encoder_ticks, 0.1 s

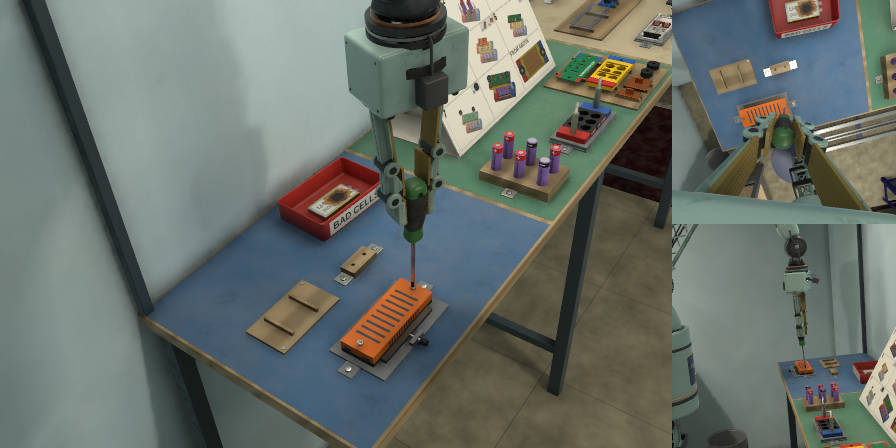R joints 1 31 129 -2 19 24, 606 -17 195, 0 -1 -100, -40 -92 1, 30. Torso joints 220. Base. Camera 186 601 771, 52 -58 -63, -78 -61 -8
2062,2403,3519,2022,2269,2323,30,220,0,0,2048

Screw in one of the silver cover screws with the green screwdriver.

2064,2405,3519,2038,2264,2533,0,220,0,0,2048
